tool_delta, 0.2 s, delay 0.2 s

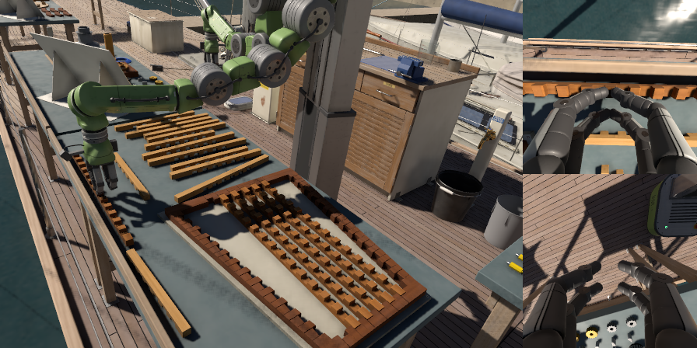R -208 548 1835, 0 100 0, 28 0 -96, 23, tips 18 -19 146, 18 19 146, -18 19 146, -18 -19 146. L -390 603 859, 0 100 0, -59 0 80, 2, tips 18 8 144, 18 -10 145, -18 -4 145, -18 5 145. Base. Camera 633, 4 52 85, 100 -7 0

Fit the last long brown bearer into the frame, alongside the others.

R501500500500500500499t500500501i500500500m500500500r500500500 L472500501500500500498t500479488i500532479m500535475r500466477 B500500500
